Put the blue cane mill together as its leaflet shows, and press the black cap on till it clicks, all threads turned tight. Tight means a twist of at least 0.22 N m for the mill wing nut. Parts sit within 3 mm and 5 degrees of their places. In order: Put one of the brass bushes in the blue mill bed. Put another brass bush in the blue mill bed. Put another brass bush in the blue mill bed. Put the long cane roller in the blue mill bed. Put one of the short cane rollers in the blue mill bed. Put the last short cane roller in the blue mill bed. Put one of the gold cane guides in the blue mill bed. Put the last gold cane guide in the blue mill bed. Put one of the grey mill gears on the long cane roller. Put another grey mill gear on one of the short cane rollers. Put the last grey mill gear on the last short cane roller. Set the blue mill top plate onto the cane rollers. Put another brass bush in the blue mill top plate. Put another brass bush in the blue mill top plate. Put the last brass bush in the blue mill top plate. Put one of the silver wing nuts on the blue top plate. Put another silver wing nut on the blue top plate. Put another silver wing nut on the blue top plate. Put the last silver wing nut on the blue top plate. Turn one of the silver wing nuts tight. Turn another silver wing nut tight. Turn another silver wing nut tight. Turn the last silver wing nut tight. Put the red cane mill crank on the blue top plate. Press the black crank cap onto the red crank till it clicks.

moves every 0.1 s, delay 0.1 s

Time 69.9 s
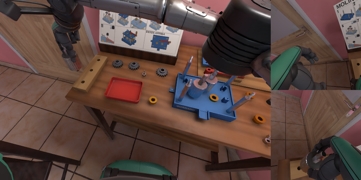C555 R442566336490599491438500579042t515519624i524576625m506576625r490542556l478542551e542524291 L421519355501600500515500401058t515490624i524417625m507417625r490459566l479461559e385516270 E506546

R506496501500500501500 B513476447
B515472437
B517469429
B518466424
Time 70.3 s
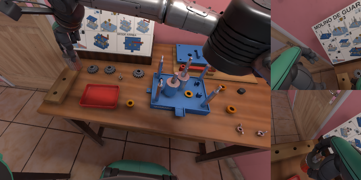C555 R442566336489599491438500579042t515519624i524576625m506575625r490543556l478542551e543524291 L421519355500600500515500401058t515490624i524417625m507417625r490459566l479461559e385516270 E506546

B518464421
B518464420
B518466423
B516469429
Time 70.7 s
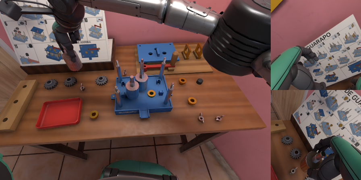C555 R442566336489599491438500579042t515519624i524576625m506575625r490543556l478542551e542524291 L421519355500600500515500401058t515490624i524417625m507417625r490459566l479461559e385516271 E506546

B514472438
B513477448
B510483460
B506489474
